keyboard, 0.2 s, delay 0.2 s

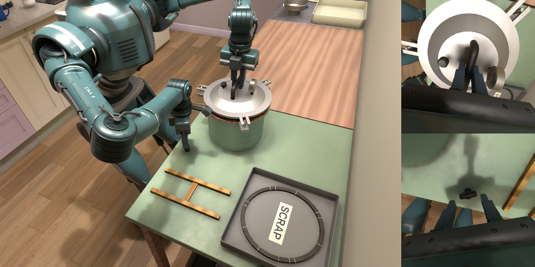R -88 663 655, 0 100 -1, 6 -1 -100, 50. L 98 502 742, 0 100 0, 90 0 -43, 14. Base. Camera 1486, -4 70 71, 100 5 0

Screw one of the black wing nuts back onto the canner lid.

L> f4 x14
